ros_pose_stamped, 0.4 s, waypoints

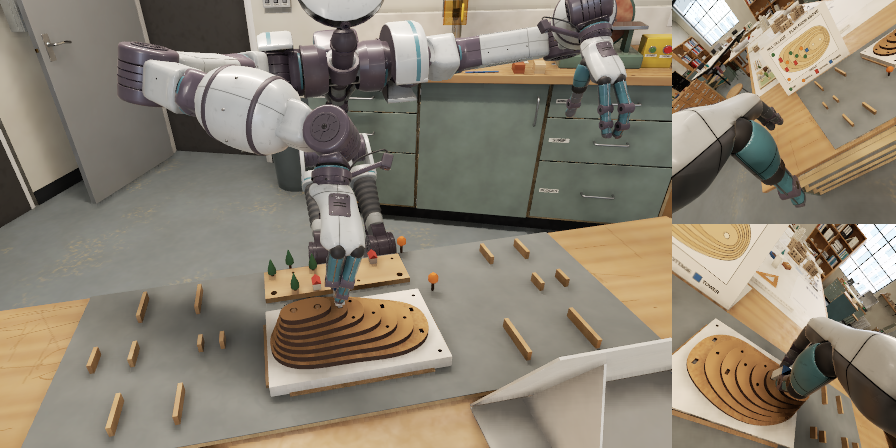R 903 -145 913, 3 -17 -99, 100 -5 4, 1, tips 21 43 153, 24 75 155, 9 55 79. L 605 474 1041, 0 0 -100, -100 0 0, 119, tips 21 14 152, 30 -130 154, 6 -130 154. Base. Camera 1500 -213 1393, -85 10 -51, 15 99 -6
right_pose: {position: {x: 0.9033, y: -0.1454, z: 0.9131}, orientation: {x: 0.724, y: 0.685, z: -0.047, w: 0.071}}
right_gripper: {position: 0.0012}
right_thumb: {thumb_x: 0.0214, thumb_y: 0.0435, thumb_z: 0.1531}
right_index: {index_x: 0.0238, index_y: 0.0751, index_z: 0.1545}
right_middle: {middle_x: 0.0088, middle_y: 0.0550, middle_z: 0.0791}
left_pose: {position: {x: 0.6049, y: 0.4741, z: 1.0409}, orientation: {x: -0.707, y: 0.708, z: 0.001, w: 0.002}}
left_gripper: {position: 0.1190}
left_thumb: {thumb_x: 0.0214, thumb_y: 0.0135, thumb_z: 0.1519}
left_index: {index_x: 0.0299, index_y: -0.1296, index_z: 0.1536}
left_middle: {middle_x: 0.0058, middle_y: -0.1301, middle_z: 0.1545}
base: {forward: 0.0000, left: 0.0000, turn_left: 0.000}

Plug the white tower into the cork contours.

right_pose: {position: {x: 0.9034, y: -0.1456, z: 0.9089}, orientation: {x: 0.724, y: 0.685, z: -0.047, w: 0.071}}
right_gripper: {position: 0.0000}
right_thumb: {thumb_x: 0.0226, thumb_y: 0.0521, thumb_z: 0.1507}
right_index: {index_x: 0.0252, index_y: 0.0677, index_z: 0.1522}
right_middle: {middle_x: 0.0088, middle_y: 0.0551, middle_z: 0.0790}
left_pose: {position: {x: 0.6047, y: 0.4742, z: 1.0410}, orientation: {x: -0.707, y: 0.708, z: 0.001, w: 0.002}}
base: {forward: 0.0001, left: 0.0000, turn_left: 0.000}
